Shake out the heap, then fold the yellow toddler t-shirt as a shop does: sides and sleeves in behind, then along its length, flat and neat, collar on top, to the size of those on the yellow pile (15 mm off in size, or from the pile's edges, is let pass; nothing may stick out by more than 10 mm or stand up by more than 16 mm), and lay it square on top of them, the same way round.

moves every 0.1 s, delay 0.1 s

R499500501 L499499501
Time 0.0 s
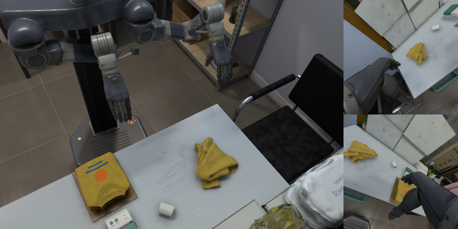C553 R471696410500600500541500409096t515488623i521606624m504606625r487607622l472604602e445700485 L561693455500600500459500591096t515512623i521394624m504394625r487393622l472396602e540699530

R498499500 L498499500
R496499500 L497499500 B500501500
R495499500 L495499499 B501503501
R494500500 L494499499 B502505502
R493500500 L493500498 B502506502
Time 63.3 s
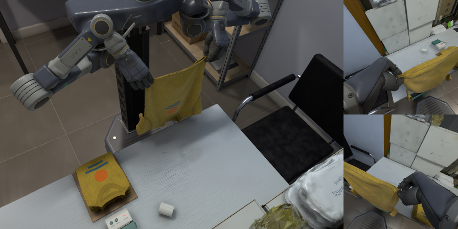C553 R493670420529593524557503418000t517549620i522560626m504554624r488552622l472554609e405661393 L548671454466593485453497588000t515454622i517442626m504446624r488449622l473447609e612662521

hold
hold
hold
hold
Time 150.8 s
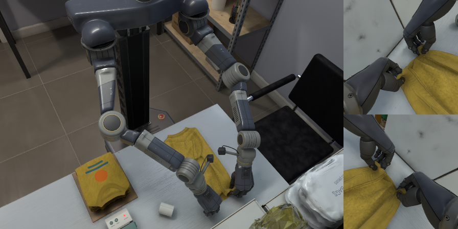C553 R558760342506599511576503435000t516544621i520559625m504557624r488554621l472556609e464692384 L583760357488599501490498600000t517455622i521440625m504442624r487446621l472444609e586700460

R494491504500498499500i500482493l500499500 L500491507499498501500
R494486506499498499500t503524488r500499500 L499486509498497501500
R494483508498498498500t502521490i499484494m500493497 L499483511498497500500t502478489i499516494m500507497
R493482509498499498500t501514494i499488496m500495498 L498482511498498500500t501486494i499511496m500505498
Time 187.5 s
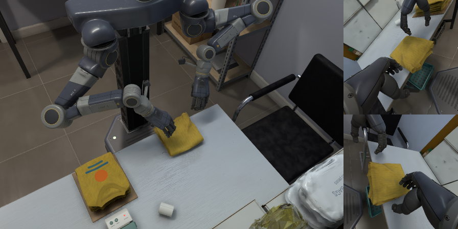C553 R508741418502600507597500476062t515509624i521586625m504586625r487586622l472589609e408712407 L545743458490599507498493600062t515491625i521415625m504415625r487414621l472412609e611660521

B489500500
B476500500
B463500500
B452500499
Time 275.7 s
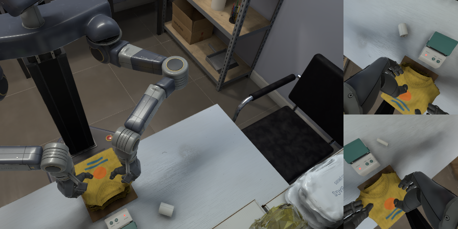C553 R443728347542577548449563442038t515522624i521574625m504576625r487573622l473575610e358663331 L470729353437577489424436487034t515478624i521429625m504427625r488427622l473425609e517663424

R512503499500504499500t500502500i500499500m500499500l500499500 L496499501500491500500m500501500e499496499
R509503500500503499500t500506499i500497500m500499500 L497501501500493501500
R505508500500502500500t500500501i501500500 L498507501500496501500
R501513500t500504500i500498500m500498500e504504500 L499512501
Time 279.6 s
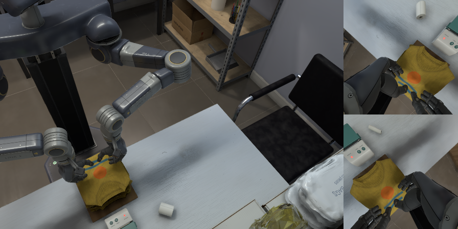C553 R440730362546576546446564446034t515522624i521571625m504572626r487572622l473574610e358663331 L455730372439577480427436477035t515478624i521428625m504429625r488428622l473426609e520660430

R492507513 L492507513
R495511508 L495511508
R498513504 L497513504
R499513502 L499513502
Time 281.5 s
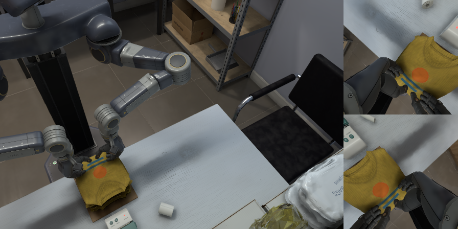C553 R436738368546576546446564446034t515522624i521571626m504571625r488572621l473574610e358667331 L452737378439577480427436477034t515478624i521429626m504429625r488428622l473426609e520663430

R500492500 L499492500500501500500
R499489501 L499489501i500499500
R499487501 L499488501r500499500l500499500
R499486501500499500500m500499500 L499487501500501500500m500501499
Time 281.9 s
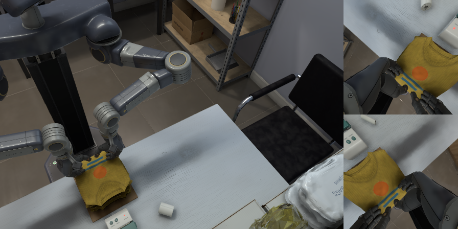C553 R436734368546576546446565446035t515522624i521572626m504574626r488573622l473574610e357666331 L452734378439577481427436477036t515478624i521428625m504426626r488428622l473426609e520662430

R499486500499498500500t500497500i500503500m500501499r500502499l500503500e500488501 L500486501500502499500t500503500i500497500m500499499r500497500l500497500
R498485500499496501500e501489501 L501486502500504499500
R496486499499495501500t500496500i500503500m500503500r500503500l500503500e498492501 L502487504500505499500t500504500i500496500m500496500r500496500l500496500
R494487498499494501500t500496500i500503500m500503500r500504500l500503500 L504487505500506499500t500504500i500497500r500497500l500497500
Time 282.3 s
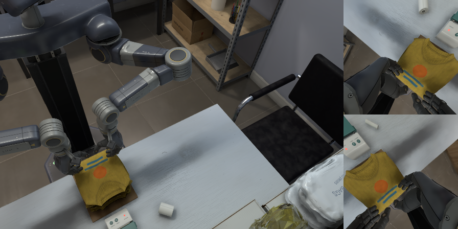C553 R435728368543577547448563443040t515520624i521575626m504574625r488575621l472577610e357661331 L452728378439577484425437480040t515481624i521425625m504426625r488425622l473423609e520659431

R491487497498494501500t500496500i500503500m500503500l500503500 L506487506500506498500t500504500i500497500m500496500r500496500l500496500
R488487497499494501500t500495500i500504500m500504500r500504500l500505500 L508487508500506498500t500504500i500496500m500496500r500496500l500496500
R487488496499494501500t500497500 L509488510500506498500t500503500
R486490495499494501500t500496500i500504500m500504500r500504500l500504499 L511490510500505498500t500504500i500496500m500496500r500496500l500497500
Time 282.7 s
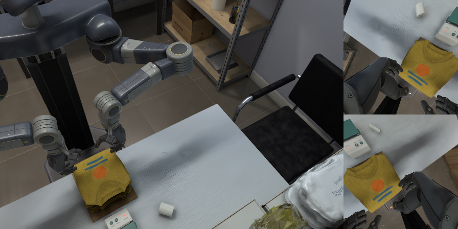C553 R431722366537579549452562437049t515515624i521579626m504579625r487579622l472582610e353658332 L455722381440579490422439487050t515485624i521421626m504420625r488420622l472418609e521656434

R485491495499494501500m500503500r500503500 L511492510501505499500t500504500i500497500l500497500
R485493496499495501500t500496500i500504500m500504500r500504500l500504500 L510493510501505499500t500504500i500496500m500496500r500496500l500497500
R487494496499496500500t500497500m500503500r500503500 L510494510500504499500t500503500i500497500m500497500r500497500l500497500e503494515
R488495496499497500500t500497500i500503500m500503500r500503500l501501500 L509496509500504499500t500503500i500497500
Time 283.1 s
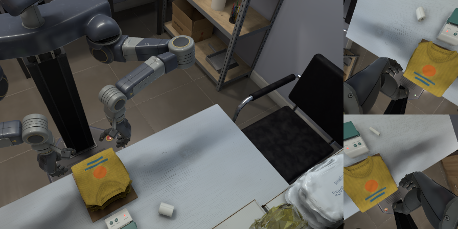C553 R424719364532580550457560432057t515511624i521583626m504583625r487584622l472587609e347656333 L460719386441580495420440493058t515490624i521416626m504416625r488416622l472414609e523654441

R489497498499497501500l500501500 L507497508500503499500
R494498499l500501500 L504498505r500499500
R498499500
hold
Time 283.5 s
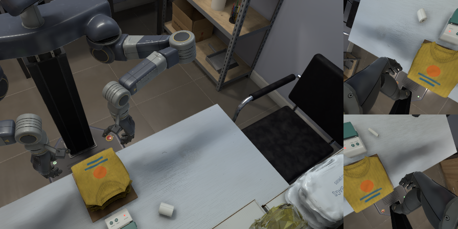C553 R421718362530581551459559430061t515509624i521585626m504585625r487586622l472588609e342656335 L463718388441581496419441495062t514492624i521414626m504415625r487414622l472412609e523652445

hold
R501500498500502500500e501497500 L501500499500498500500
R502501495500505500500 L503500497500495500500
R503501492499507500500 L505501495500493500500
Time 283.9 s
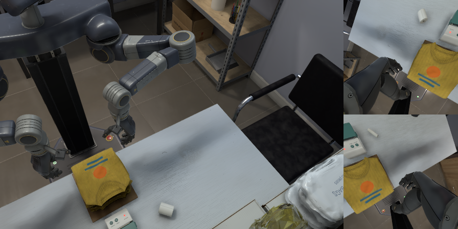C553 R421718362530581550458559431061t515509624i521585626m504585625r487586622l472588609e342655335 L463718388441581496419441494062t515492624i521414626m504415625r487414622l472412609e523652445

R504502491499508500500 L506503494500492499500
R505505490500510500500 L506504493500491499500
R506507490500511500500 L506506492500490499500
R506508489499511500500 L506508491500489499500
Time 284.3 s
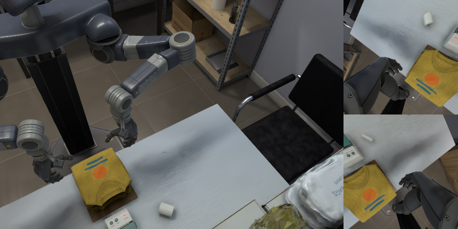C553 R424720357537581545448559438061t515509624i521585626m504585625r487586622l472588609e343655334 L467720384443581488420442483062t515492624i521414626m504415625r487414622l472412609e523653445

R507510489499512500500 L505509490500488500500
R508512490500512501500 L505511490500488500500
R508513490500511501500e509503497 L505513489500488499500
R508514490499510500500 L504514490500490499500
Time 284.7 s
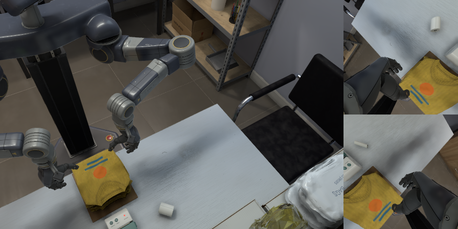C553 R427725352544582538437558448061t515509624i521585626m504585625r487586622l472588609e346658333 L469725379447582478425442469062t515492624i521414626m504415625r487414622l472412609e523655442

R508515491499508500500 L504514490500492499500e498506490
R510517494499504500500 L501517490500495500500e497507488
R511519495 L499520490e498510489
R511518497 L499519491e498511490
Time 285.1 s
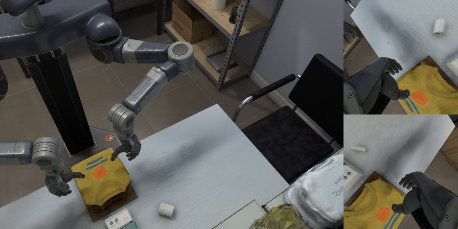C553 R432732348547582532433557453061t515509624i521585626m504585625r487586622l472588609e351660332 L471732374450582473428443461062t515492624i521414626m504415625r487414622l472412609e522658437

R509515499 L498516492
R507509501 L496509494
R506503503500501500500 L493503496
R505500504 L493500497
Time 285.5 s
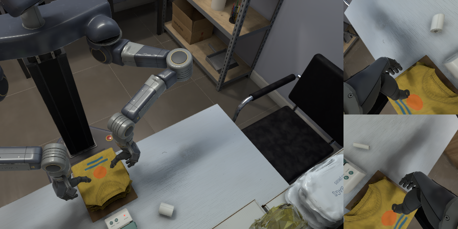C553 R436738347547582532433557453061t515509624i521585626m504585625r487586622l472588609e356664331 L470738370449582473428443461062t515492624i521414626m504415625r487414622l472412609e521662433

R504499504 L494499498
R504499503 L494499497
R504499503 L492499497
R504499504 L492499497
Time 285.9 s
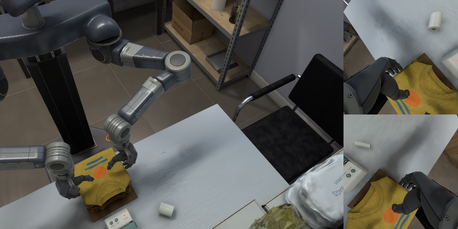C553 R438738348547582532432557454061t515509624i521585626m504585625r487586622l472588609e359665331 L467738369450582473428443461062t515492624i521414626m504415625r487414622l472412609e520662430

R505498504 L493498497
R505497504 L493497497
R504498504 L494498497
R503498503 L495498497
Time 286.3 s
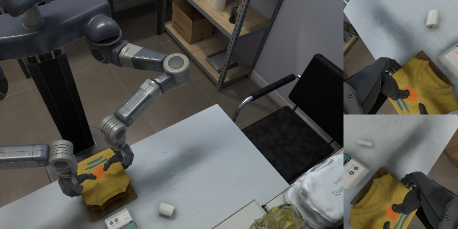C553 R440737350547582532432557454061t515509624i521585626m504585625r487586622l472588609e361665331 L464737367449582473428443461062t515492624i521414626m504415625r487414622l472412609e519663427

R502498502 L495498498
L497499500
hold
R498500500 L502500502
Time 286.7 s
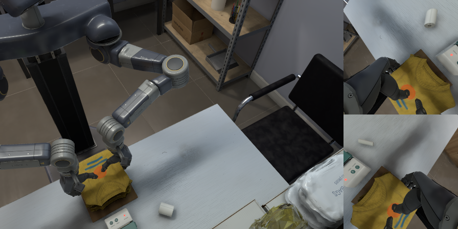C553 R441737350547582532432557454061t515509624i521585626m504585625r487586622l472588609e362665331 L462737366450582473428443461062t515492624i521414626m504415625r487414622l472412609e518663425

R496500499e497498500 L504500504
R495500498e495496500 L505500505
R494499498 L506499505
R494499498 L508499505e503496507
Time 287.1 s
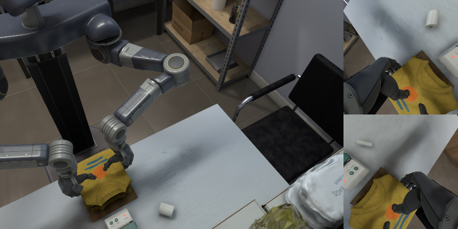C553 R440737349547582532432557454061t515509624i521585626m504585625r487586622l472588609e361664331 L464737367449582473428443461062t515492624i521414626m504415625r487414622l472412609e519662427

R494499497 L508499506
R494500497 L507500506
R494500497 L507500505
R495500498 L506499504
